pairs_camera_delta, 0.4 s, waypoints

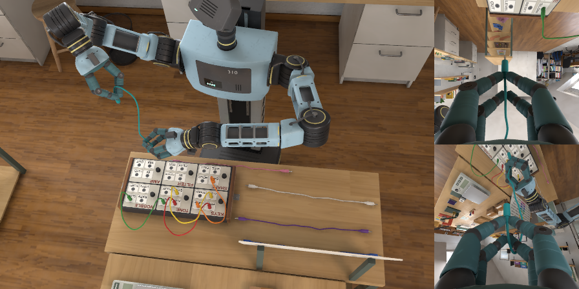R -273 -135 1076, 50 78 38, 74 -61 27, 1, tips 19 -8 131, 19 10 131, -19 6 130, -19 -5 131. L -217 3 1292, -89 13 43, -9 88 -46, 2, tips 19 6 131, 19 -12 131, -19 -6 130, -19 5 130. Base. Camera 1383, -8 -48 -87

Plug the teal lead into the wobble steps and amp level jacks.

R: position x=-29 y=+66 z=+138 rotation rx=+0.2 ry=+0.8 rz=+1.8 grip=-1 thumb thumb_x=+0 thumb_y=+9 thumb_z=-4 index index_x=+0 index_y=-13 index_z=-6 middle middle_x=+0 middle_y=-11 middle_z=-5 ring ring_x=+0 ring_y=+11 ring_z=-6 | L: position x=-48 y=+63 z=+16 rotation rx=+1.0 ry=+8.4 rz=-25.9 grip=-2 thumb thumb_x=+0 thumb_y=-9 thumb_z=-4 index index_x=+0 index_y=+14 index_z=-6 middle middle_x=+0 middle_y=+11 middle_z=-5 ring ring_x=+0 ring_y=-11 ring_z=-5
